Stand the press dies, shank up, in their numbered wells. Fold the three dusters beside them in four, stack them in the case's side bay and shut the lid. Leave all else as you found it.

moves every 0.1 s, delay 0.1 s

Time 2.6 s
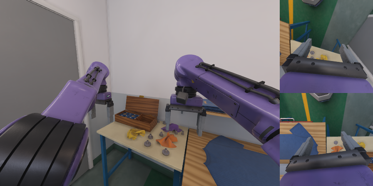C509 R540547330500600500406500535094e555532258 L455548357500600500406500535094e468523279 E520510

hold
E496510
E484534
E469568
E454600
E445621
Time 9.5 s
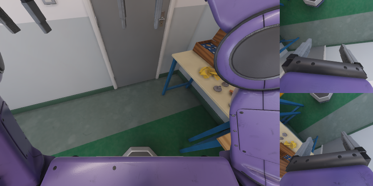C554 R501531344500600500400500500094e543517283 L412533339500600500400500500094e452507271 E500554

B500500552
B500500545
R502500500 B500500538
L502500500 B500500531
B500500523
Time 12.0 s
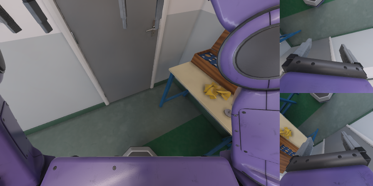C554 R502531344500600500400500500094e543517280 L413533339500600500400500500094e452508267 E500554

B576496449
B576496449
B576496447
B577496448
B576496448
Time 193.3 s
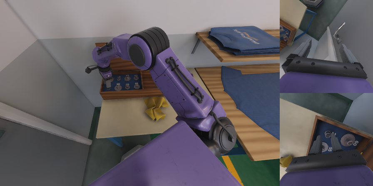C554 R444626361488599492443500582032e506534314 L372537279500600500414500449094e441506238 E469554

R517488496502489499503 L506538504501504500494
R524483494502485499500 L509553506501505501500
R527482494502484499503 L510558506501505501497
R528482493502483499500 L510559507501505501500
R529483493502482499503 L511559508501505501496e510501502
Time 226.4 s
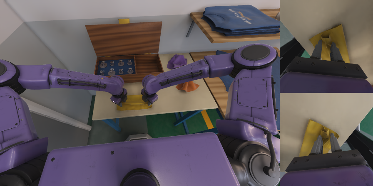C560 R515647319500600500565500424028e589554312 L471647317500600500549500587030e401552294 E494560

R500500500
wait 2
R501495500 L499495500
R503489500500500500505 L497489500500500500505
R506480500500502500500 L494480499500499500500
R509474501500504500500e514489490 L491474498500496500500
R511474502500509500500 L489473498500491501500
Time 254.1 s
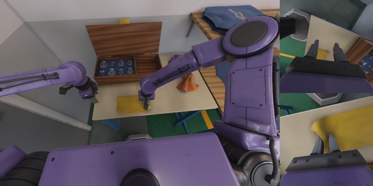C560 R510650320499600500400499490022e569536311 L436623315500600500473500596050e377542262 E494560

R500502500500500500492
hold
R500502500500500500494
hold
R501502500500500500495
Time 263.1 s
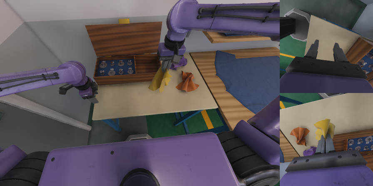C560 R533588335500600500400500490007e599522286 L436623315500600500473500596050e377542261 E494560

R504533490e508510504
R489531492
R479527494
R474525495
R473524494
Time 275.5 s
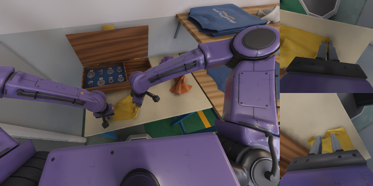C560 R501632311500600500470500405032e577542312 L454645292502600494402500478012e396531279 E494560

hold
L500500500500500500494
L500500500500500500494
hold
hold
hold
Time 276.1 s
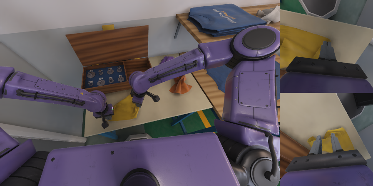C560 R501632311500600500470500405032e577542312 L454646292502600494402500478002e396531279 E494560

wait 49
R496504499
R489508498500500500497
R479515496e477510508
R471521495e468514510
R467525493e464518510
R469526494
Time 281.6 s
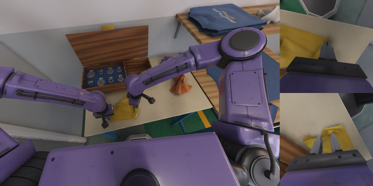C560 R494637310500600500470500405029e569544315 L454646292501600495402500478002e396531279 E494560

R476526495
R485524497
R492518498
R497512499
R499506500
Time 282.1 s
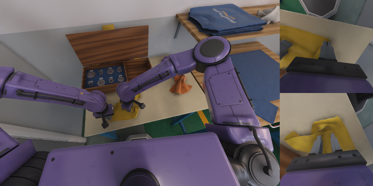C560 R485648308501600500470500405029e557551317 L454646292502600494402500478002e396531279 E494560

R500504500
hold
hold
hold
R500500500500500500492
hold
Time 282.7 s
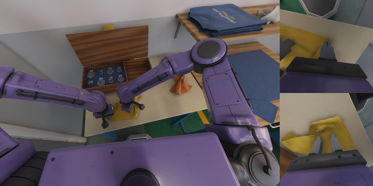C560 R484650308500600500470500405029e556552317 L454646292502600494402500478002e396531279 E494560

hold
hold
R500501500500500500493
hold
hold
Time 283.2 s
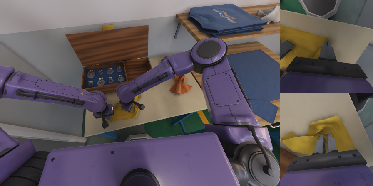C560 R484650308500600500470500405015e556552317 L454646292502600495402500478002e396531279 E494560

hold
R500500500500500501494
hold
hold
hold
R500501500500500500495
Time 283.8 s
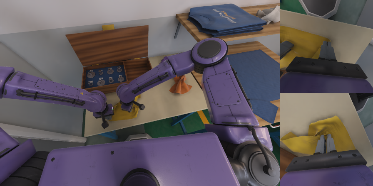C560 R484650308500600500470500405010e556552317 L454646292502600494402500478002e396531279 E494560

R500501500500500500495
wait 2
R502499500
R503496500500502500500
R505492499500503500500e506496499
R506489499500505500500e509494499
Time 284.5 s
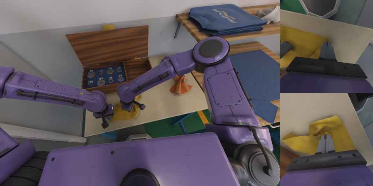C560 R485648308500600500469500405003e557551317 L454646292502600494402500478002e396531279 E494560

R507487499500505500500
R506486499500505499500
R505489499
R503492499500502500500
hold
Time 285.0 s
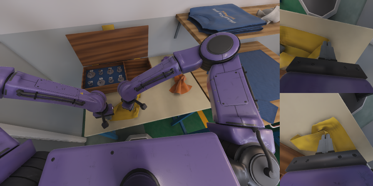C560 R487644307500600500463500407003e560548316 L454646292502600494402500478002e396531279 E494560

hold
hold
R501498500 L500497502500503500500
R502495500500501499500 L501494505500506500500
R505490501500502500500 L502489509501512500500
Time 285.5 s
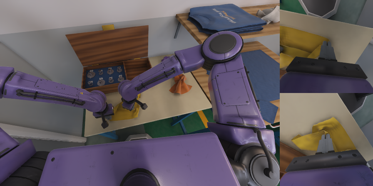C560 R488643307500600500462500407003e561547316 L454646292502600494402500479002e396531279 E494560

R507487501500502500500 L502485512502517500500e494500494
R508485501500503500500 L502482515502520500500e492501492
R508484501 L503480516502521500500e493501493
R508484501500503500500 L503480516502522500500
R509483502500503500500 L503480516502522500500
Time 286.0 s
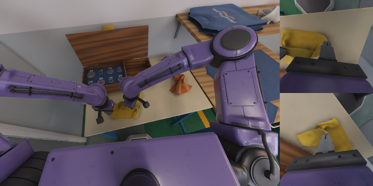C560 R491636308500600500459500409003e565543314 L455638299500600497400501508002e394531276 E494560

R509483501 L504480516502522500500
R509483501500503499500e513492495 L505480516501522500500
R509483499500504499500 L506481516501522500500
R509483499500505500500 L507482515501522500500
R509484499499505500500 L508483515501522500500e499503503
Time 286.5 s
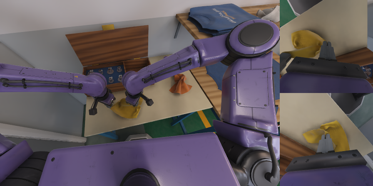C560 R494629308500600500455500411003e570538312 L457629305500600499408500539002e393530275 E494560

R508485498499506500500 L509483514501522500500
R508485498500508500500 L510484513500522500500
R508485497500508500500 L510484513500522500500
R508485497500508500500 L511484513500522500500
R508484497500508500500 L512484514500522500500
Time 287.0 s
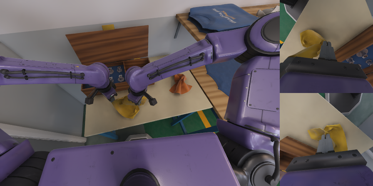C560 R498622307500600500446500416003e575533308 L461622311500600500427500568002e394531276 E494560

R508484497500508499500e510491492 L513484514500522500500e505504509
R509484496500508499500 L512485513500522500500
R509484496500508500500 L512485513500522500500
R508484496500508500500 L512484513500522500500
R508484496500508500500 L513484513500522500500
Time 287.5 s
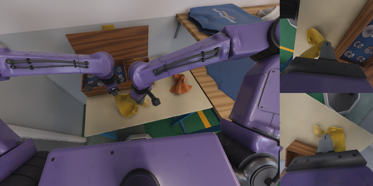C560 R502614305500600500434500424003e580529304 L467614318500600500458500591002e397532280 E494560

R508485496500508500500 L512484513500522499500
R508485496500508500500 L512485513500522499500
R509485496499508500500 L512485513500522500500e508504510
R509484497499508500500 L514485512500522500500e509504510
R509484497500508500500 L515485511501522500500e510504510
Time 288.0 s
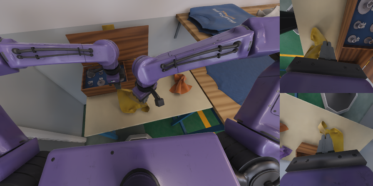C560 R506607304500600500425500433003e585524298 L472607324500600500491500600002e401533284 E494560

R509485497500507499500 L516485511501522500500e512503510
R508486496500507499500 L517485511500522500500
R508486496500508500500 L518486510500522500500
R508486497500508500500e510496490 L520486510500522500500
R508486497500508500500 L522486509500522500500
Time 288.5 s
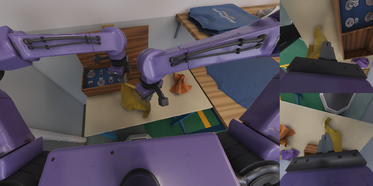C560 R510600302500600500418500443003e589521293 L480600329500600500526500596002e406534289 E494560

R508487497500508500500 L523486509500522500500
R508487497500508500500 L523487508500522500500
R508487497499508500500 L523487508500522499500
R508486497500508500500 L523486508501522499500e519506511
R508487497500508500500 L522486508501522500500e519507511
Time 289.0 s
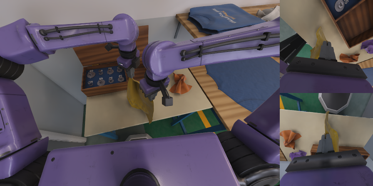C560 R514594301500600500411500454003e594519288 L490594333500600500558500581002e415535294 E494560

R508487497500508500500 L523487508500522500500
R508487497500508499500 L523487508500522500500
R509486497500508499500 L523487508500522500500
R508486497500508500500e509500490 L523487509501522500500
R508487497500508500500e510503492 L523486508500522500500
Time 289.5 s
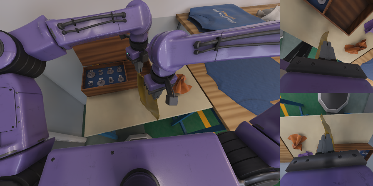C560 R517588300500600500406500465003e597517282 L501588337500600500583500557002e425537298 E494560

R508487497499508500500e510504494 L523487508500522500500
R508488497499507500500e509504495 L521488507500520499500
R507489498500506500500e508504497 L518489507500518499500
R505492498500505500500 L513492505500513500500
R503494499 L509495503501509500500
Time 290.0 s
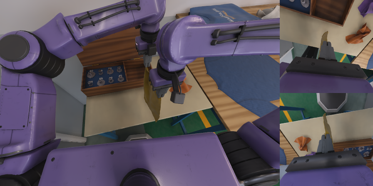C560 R521583298500600500403500475003e602519279 L509583340500600500595500530002e436539301 E494560

L505498501
hold
hold
hold
hold
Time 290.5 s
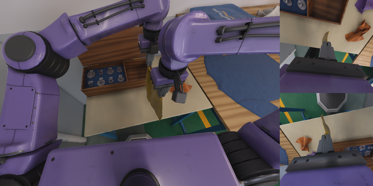C560 R522581298500600500403500478003e603519278 L512581341500600500597500522002e439539301 E494560

hold
hold
hold
hold
hold
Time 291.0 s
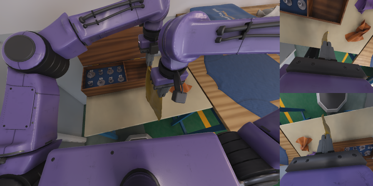C560 R522581298500600500403500478003e603519278 L512581341500600500597500522002e439539301 E494560

hold
hold
hold
hold
hold
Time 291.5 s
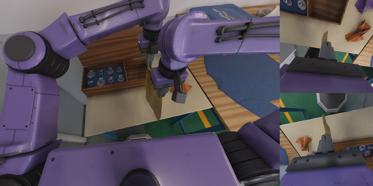C560 R522581298500600500403500478003e603519278 L512581341500600500597500522002e439539301 E494560

hold
hold
hold
hold
hold
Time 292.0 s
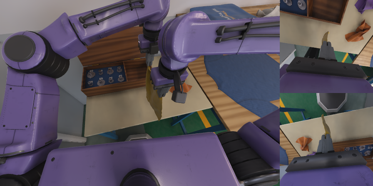C560 R522581298500600500403500478003e603519278 L512581341500600500597500522002e439539301 E494560

hold
hold
hold
hold
hold
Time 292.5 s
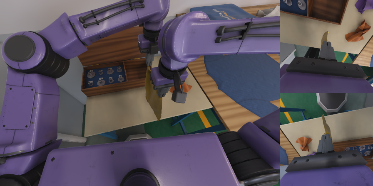C560 R522581298500600500403500478003e603519278 L512581341500600500597500522002e439539301 E494560

hold
hold
hold
hold
hold
R499507501 L499500502
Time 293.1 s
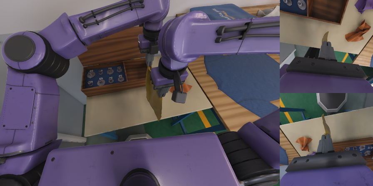C560 R522581298500600500403500478003e603519278 L512581341500600500597500522002e439539301 E494560

R498515502 L497501505500501500500
R496526505 L495503509
R495531506500501500500 L494505511
R495528506e494506515 L495504510
R497520504 L496503508
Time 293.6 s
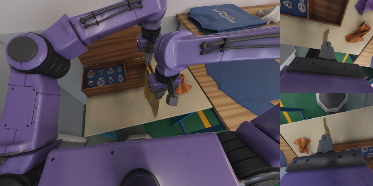C560 R520591300500600500402500478003e601520282 L510582344500600500598500522002e439540301 E494560

R499511502
hold
hold
hold
hold
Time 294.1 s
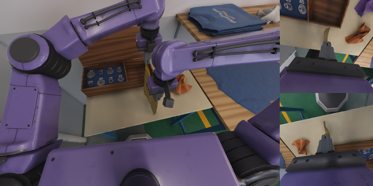C560 R520595301500600500402500479003e600521285 L510583346500600500598500522002e439541302 E494560

hold
hold
hold
hold
hold
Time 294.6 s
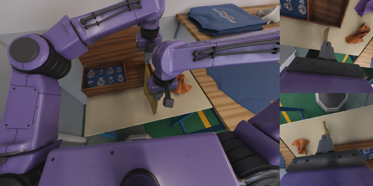C560 R520594301500600500402500479003e600521285 L510583345500600500598500522002e439541302 E494560

hold
hold
hold
hold
hold
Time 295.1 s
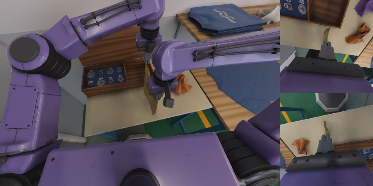C560 R520594301500600500402500479003e600521285 L510583345500600500598500522002e439541302 E494560

hold
hold
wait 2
R499503499 L499503499
R498507499 L498506499
R496514498 L496513498
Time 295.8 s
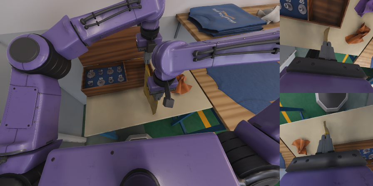C560 R520595301500600500402500479003e600521285 L510583345500600500598500522002e439541302 E494560

R493520497 L493518498
R490524496 L490521497499500500500e485512504
R488523496 L487521496e483513504
R485521495 L484520495
R482519495501500500500e478500515 L481518494
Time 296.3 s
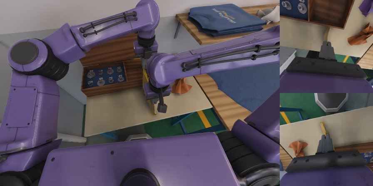C560 R516603300500600500402500479003e595521289 L506591344500600500598500522002e434545303 E494560

R480517495 L479515494
R479515495 L477514494
R479513495 L477514495
R479514495 L477514495
R479514495 L477514495
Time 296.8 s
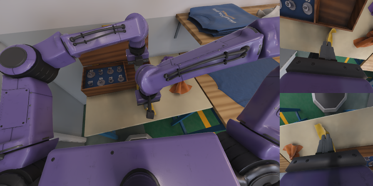C560 R508611297501600500402501479003e583520295 L497598342500600500598500522002e423548302 E494560

R480515495e474504512 L478515495
R480515496 L478516494e478512496
R481516496 L479516495
R481516496 L479517495
R482516495 L479517495
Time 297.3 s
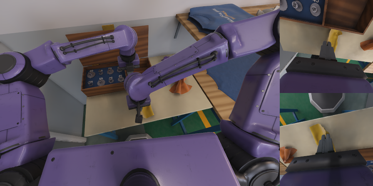C560 R499617296501600500402501479003e571521300 L488605340500600500598500522002e413553300 E494560

R483517496 L480518495
R484518496 L481518496
R484518497 L482519496
R485518497e479510507 L482520496
R486518497 L482520496
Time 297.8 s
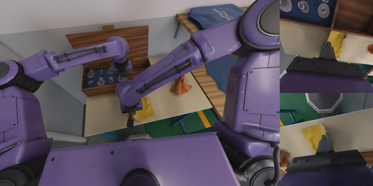C560 R491626294501600500402501478003e559524303 L478614338500600500598500522002e404557297 E494560

R487519496 L483521496e485514493
R488517497 L484519496e486514493
R489515497 L486517496e487513493
R492511498 L490512498
R495508499 L494509498
